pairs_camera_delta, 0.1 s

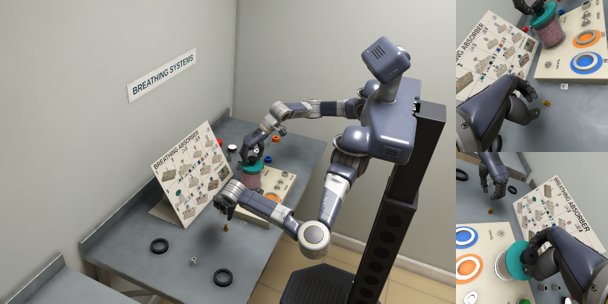R 105 30 1600, -3 83 55, -96 14 -26, 35, tips 14 21 124, 23 70 125, 6 70 126, -10 40 60, -21 39 54. L 1 241 1433, -3 83 56, 24 55 -80, 20, tips 15 -30 124, 24 -64 125, 6 -64 125, -10 -40 66, -21 -39 59. Base. Camera 1928, 3 -83 -56

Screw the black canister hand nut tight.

R: position x=+0 y=+0 z=-1 rotation rx=-0.7 ry=+21.2 rz=+14.2 grip=-15 thumb thumb_x=+3 thumb_y=+17 thumb_z=-4 index index_x=-1 index_y=-8 index_z=-2 middle middle_x=+0 middle_y=-10 middle_z=-3 ring ring_x=+0 ring_y=+1 ring_z=-3 little little_x=+0 little_y=+0 little_z=-2 | L: position x=+0 y=+0 z=+0 grip=-1 thumb thumb_x=+0 thumb_y=+0 thumb_z=+0 index index_x=+0 index_y=+0 index_z=+0 middle middle_x=+0 middle_y=+0 middle_z=+0 ring ring_x=+0 ring_y=+0 ring_z=+0 little little_x=+0 little_y=+0 little_z=+1 | base forward=+0 left=+0 turn_left=+0.0
